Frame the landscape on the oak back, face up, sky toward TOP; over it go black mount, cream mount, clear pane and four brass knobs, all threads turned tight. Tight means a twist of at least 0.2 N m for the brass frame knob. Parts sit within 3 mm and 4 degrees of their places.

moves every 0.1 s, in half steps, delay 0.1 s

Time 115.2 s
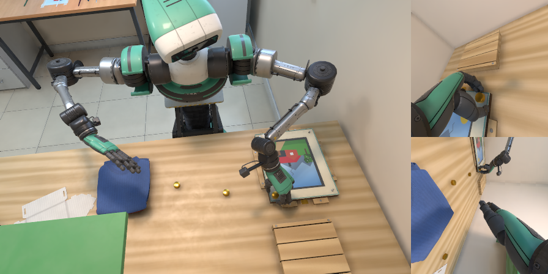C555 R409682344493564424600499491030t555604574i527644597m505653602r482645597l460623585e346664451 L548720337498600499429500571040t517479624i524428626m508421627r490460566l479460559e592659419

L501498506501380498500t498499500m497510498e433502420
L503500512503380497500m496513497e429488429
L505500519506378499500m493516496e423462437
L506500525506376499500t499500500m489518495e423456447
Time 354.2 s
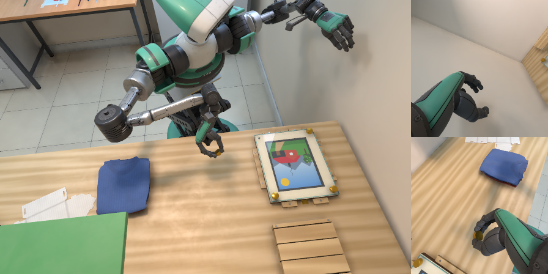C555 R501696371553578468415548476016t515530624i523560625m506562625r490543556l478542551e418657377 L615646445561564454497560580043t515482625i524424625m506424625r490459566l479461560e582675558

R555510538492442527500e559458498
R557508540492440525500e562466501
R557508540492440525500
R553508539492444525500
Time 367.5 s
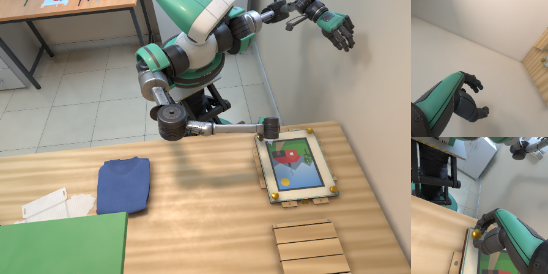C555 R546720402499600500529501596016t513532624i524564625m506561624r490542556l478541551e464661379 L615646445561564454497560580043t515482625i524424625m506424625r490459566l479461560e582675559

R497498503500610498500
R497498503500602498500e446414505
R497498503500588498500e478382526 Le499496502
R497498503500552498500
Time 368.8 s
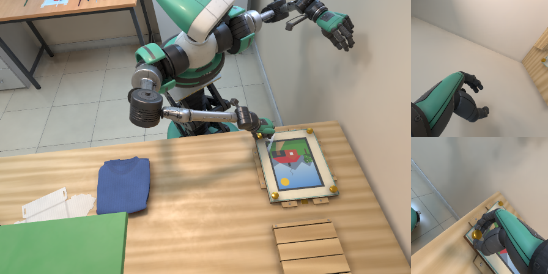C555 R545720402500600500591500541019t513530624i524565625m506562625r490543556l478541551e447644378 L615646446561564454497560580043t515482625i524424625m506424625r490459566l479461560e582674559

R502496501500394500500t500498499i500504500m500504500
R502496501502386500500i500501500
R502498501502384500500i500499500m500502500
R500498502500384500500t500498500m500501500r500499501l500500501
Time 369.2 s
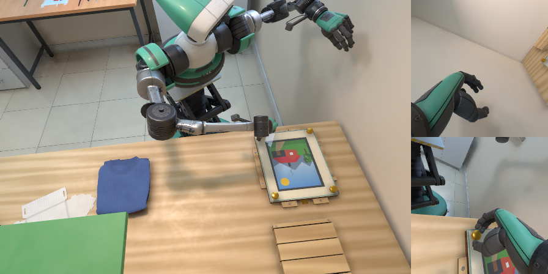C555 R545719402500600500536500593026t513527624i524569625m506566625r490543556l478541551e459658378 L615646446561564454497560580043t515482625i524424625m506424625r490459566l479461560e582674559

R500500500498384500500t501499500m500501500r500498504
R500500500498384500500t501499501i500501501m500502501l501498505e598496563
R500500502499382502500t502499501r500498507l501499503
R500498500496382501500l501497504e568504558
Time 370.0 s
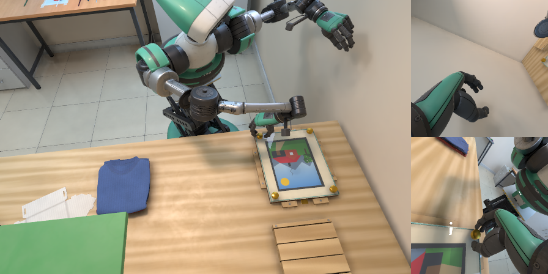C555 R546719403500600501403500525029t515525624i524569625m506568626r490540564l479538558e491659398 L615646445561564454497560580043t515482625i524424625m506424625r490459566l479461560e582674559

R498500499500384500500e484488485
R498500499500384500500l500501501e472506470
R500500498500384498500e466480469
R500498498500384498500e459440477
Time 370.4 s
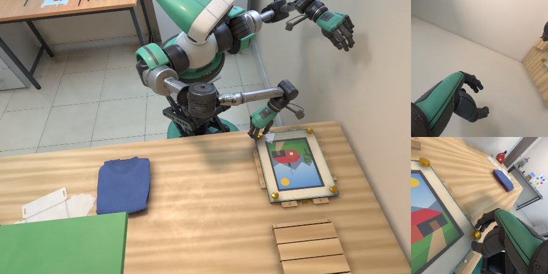C555 R545719403500600501417500444029t515525624i524569625m506568626r490540566l479538559e488655395 L615646446561564454497560580043t515482625i524424625m506424625r490459566l479461560e582674559

R498500499500386500500
R496502499500386502500
R496506499500386502500e427486454
R498504499500414500500
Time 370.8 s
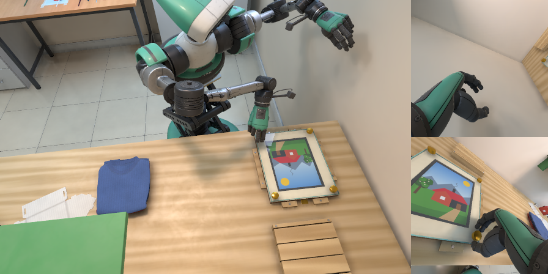C555 R545719402500600500486500401029t515525624i524569625m506568626r490540566l479539559e477645389 L615646446561564454497560580043t515482625i524424625m506424625r490459566l479461560e582674559

R498500500500460500500
R500498502500490500500
R500500502
Rt500501500i500499500m501499500
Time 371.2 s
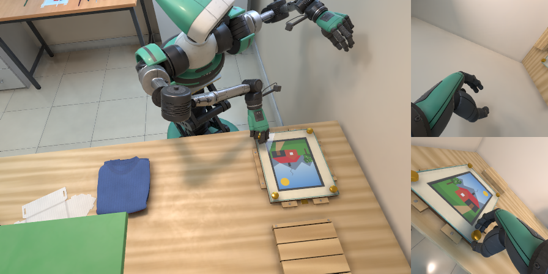C555 R545719402499600500526500403029t515525624i524569625m506568626r490540566l479539559e469645385 L615646445561564454497560580043t515482625i524424625m506424625r490459566l479461560e582675559

Rt500505500i500495500m501494500
R500500498500502500500
R500500500t500505500i500495500m500494500
R500500500500504500500t500500499i500494500m500494500
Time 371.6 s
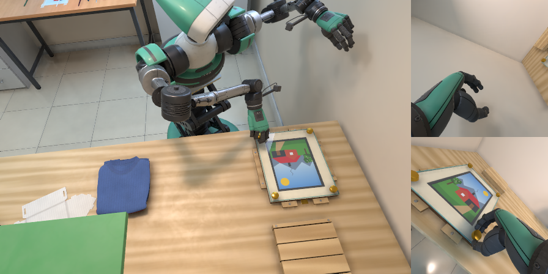C555 R545720402499600500525500403023t515527625i524565626m507564626r490540566l479539559e469645385 L615646445561564454497560580043t515482625i524424625m506424625r490459566l479461560e582675559

R500500500500530500500t500499500m500494500
R500498502500572500500t501506498i499498499m499497498
R503498503500602500500t502517496i499496498m499495497r500501498l500500498
R503498503498614500500t503525493i498492497m499492495r500500497l501500497e566522543
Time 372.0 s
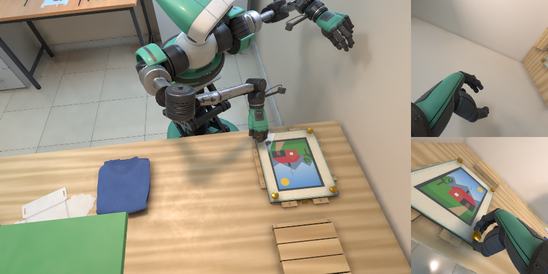C555 R545720402500600500501500400020t514526625i524561626m507560626r490540566l479539559e474646387 L615646445561564454497560580043t515482625i524424625m506424625r490459566l479461560e582675559

R503496503498616499500t504525492i499490497m500489495e559536539
R502496501498616499500i498489496r500500497l501501497
R502496500500616500500m499487494r500500497e538534530
R502496500500618500500l500500498e532514529
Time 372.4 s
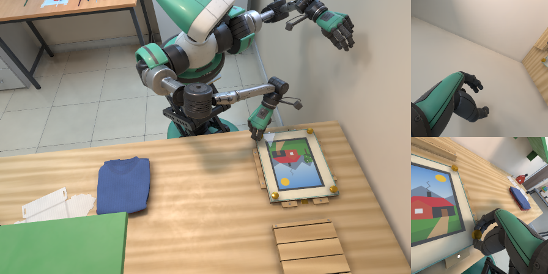C555 R545720403500600500435500424017t514530624i524563626m507561626r491540563l479539557e487654395 L615646446561564454497560580043t515482625i524424625m506424625r490459566l479461560e582674559

R502496500500618500500r500500497l500500498e524510521
R502494500500616500500
R502494500500616500500t504522493i498488496r499501497l500501498e492534485
R501496498500616500500
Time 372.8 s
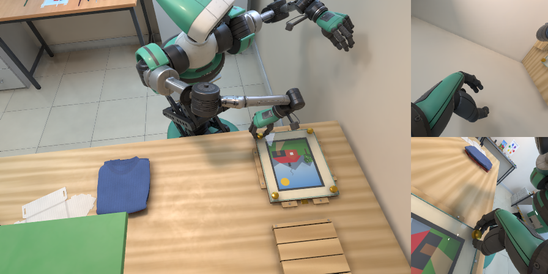C555 R545720403500600500400499508016t515531624i523563625m506561626r491540559l479540554e491658398 L615646446561564454497560580043t515482625i524424625m506424625r490459566l479461560e582674559

R501496498500616498500
R500496498498616499500t502522493i499487496m500489495r500501499l500501499
R500496498500616500500
R500496498502616500500
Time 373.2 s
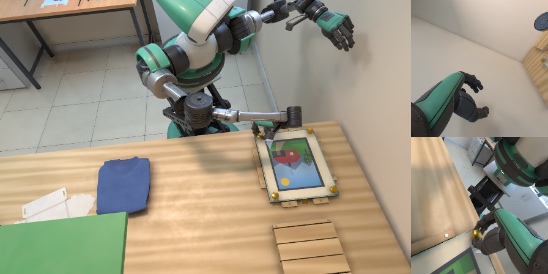C555 R546720403500600499439500580016t515530624i523563625m506561625r490541557l478541552e483662390 L615646446561564454497560580043t515482625i524424625m506424625r490459566l479461560e582675559

R498496499500616498500t502522492r500501499l500501499
R498496499500616498500
R496496499500616498500
R496498499500616498500e399458473
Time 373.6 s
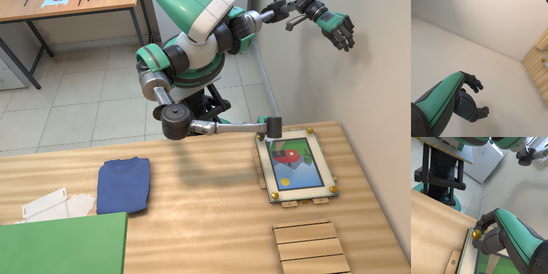C555 R546720402499600500519501598016t514530624i524562625m506561625r490542556l478542551e464662379 L615646445561564454497560580043t515482625i524424625m506424625r490459566l479461560e582675559

R496498501500610498500
R496498501500598498500e450412506
R496498501500586498500
R496498501500554498500
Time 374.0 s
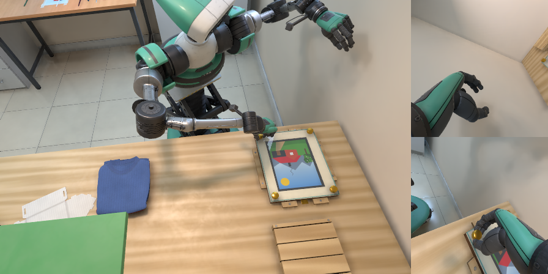C555 R546720402499600500578501563016t514530624i524562625m506561625r490542556l478542551e448650376 L615646445561564454497560580043t515482625i524424625m506424625r490459566l479461560e582674559

hold
R496498501
Rt505522493r500501500
Rt504517495i498491497m500491496
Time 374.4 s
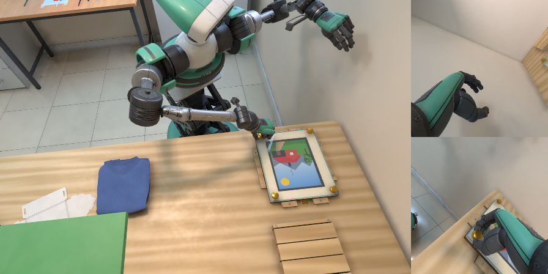C555 R545720402500600501594500535016t513530624i524562625m506561626r490542556l478542551e447641379 L615646445561564454497560580043t515482625i524424625m506424625r490459566l479461560e582675559

Rt501506499i499497499m500497499
R497498503498492500500t499500500i500501500m500501500r500499500
R499498502498462500500t499499500i500501500m500501500
R500498500500432500500t500498500i500501500m500501500
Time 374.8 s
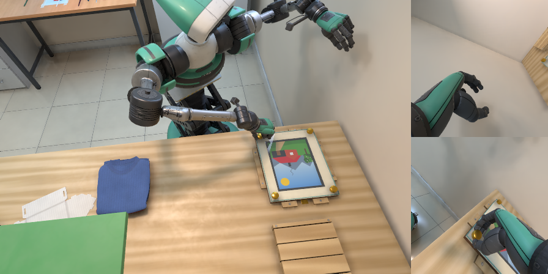C555 R545720402500600501593500537019t514529625i524563626m506562626r490543556l478542551e447641379 L615646445561564454497560580043t515482625i524424625m506424625r490459566l479461560e582675559

R500498498500410500500t500498500i500502500m500502500
R502496500500396500500t500495499i500505499m500507499r500500501l500499501
R502496501502386500500t501497500m500507499r500498503l501498504
R500496502502382500500r500499506l500499503e601528533
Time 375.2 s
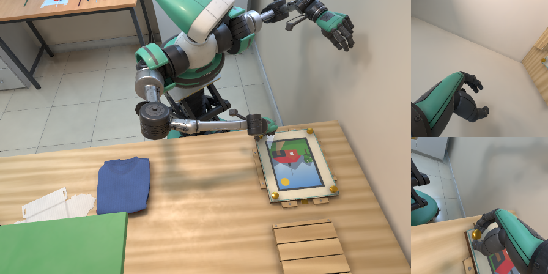C555 R545719402499600500564501576023t513527625i524566626m506564626r490542556l478542551e453656376 L615646445561564454497560580043t515482625i524424625m506424625r490459566l479461560e582675559

R500498502500382500500i499501500m500501500l501498505
R500498502498384500500m500499500r500500503l500500503
R500502502498384500500r500500502l500500503
R500500500498384500500r500500502l500500502
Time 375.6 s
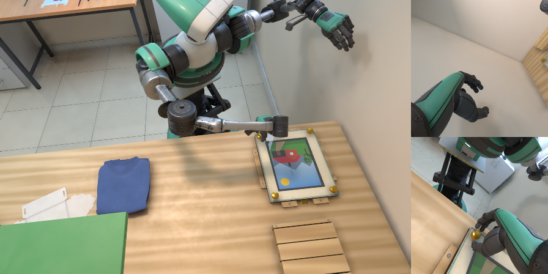C555 R546719402500600501476499597030t514524625i524570625m506570625r490541562l478540556e474661384 L615646446561564454497560580043t515482625i524424625m506424625r490459566l479461560e582674559

R498500500498382500500e570506557
R498498500496382501500t501500500i500499500r500500502e551488549
R500500500496384501500r500500502l500500501e537466542
R500498498496384499500
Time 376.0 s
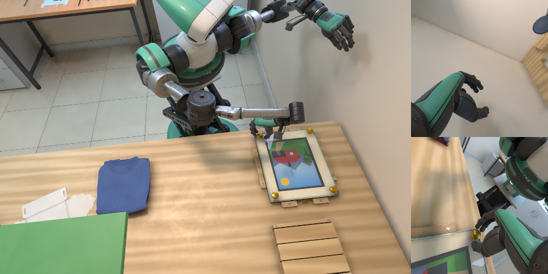C555 R546719403500600502411499546030t514524625i523569625m506569625r490541564l478540558e489662395 L615646446561564454497560580043t515482625i524424625m506424625r490459566l479461560e582674559

R497498497498384500500
R495500497498384500500l501499501e487482489
R498500499498384500500e475502473
R500498500500384500500
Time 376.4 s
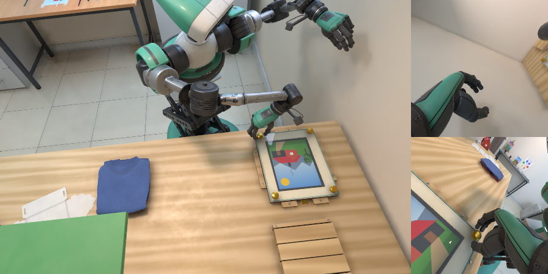C555 R545719402500600501406500465030t515524625i523569625m506569625r490541566l478540559e490655398 L615646446561564454497560580043t515482625i524424625m506424625r490459566l479461560e582674559

R500500498500384500500e458450473
R498500499500386500500
R496502499500386500500
R496504499502384500500
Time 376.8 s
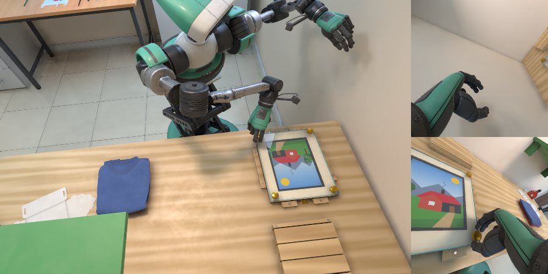C555 R545719402500600500464500407030t515524625i523569625m506569625r490540566l479539560e481648391 L615646446561564454497560580043t515482625i524424625m506424625r490459566l479461560e582674559

R496504499500410500500
R498502500500456500500
R500500502500488500500
hold
